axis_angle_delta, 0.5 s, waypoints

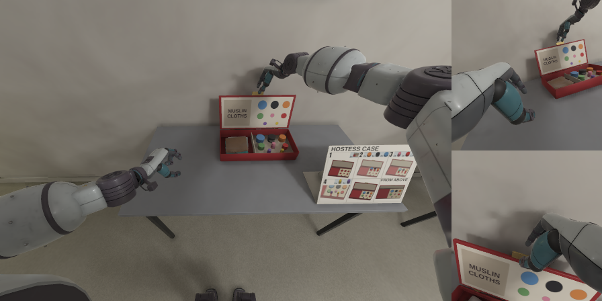R 988 -200 325, 13 40 -91, 99 0 14, 18, tips 21 31 154, 22 85 155, 9 54 93. L 522 210 198, 35 -40 -84, -93 -2 -38, 30, tips 21 -23 153, 22 -93 155, 9 -54 93. Base. Head 0 48. Camera 125 -1 734, 67 0 -74, 0 -100 0

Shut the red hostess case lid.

right position: 0.1 0.1 0.0; rotation: -0.46 -0.78 -0.42 0.1; gripper: 1.9; thumb: 0.0 0.0 0.0; index: 0.0 -0.1 0.0; middle: 0.0 0.0 0.0
left position: 0.1 0.0 0.0; rotation: 0.15 0.98 -0.14 0.1; thumb: 0.0 0.0 0.0; index: 0.0 0.0 0.0; middle: 0.0 0.0 0.0
base: 0.0 0.0 0.0
head: 0.1 0.0
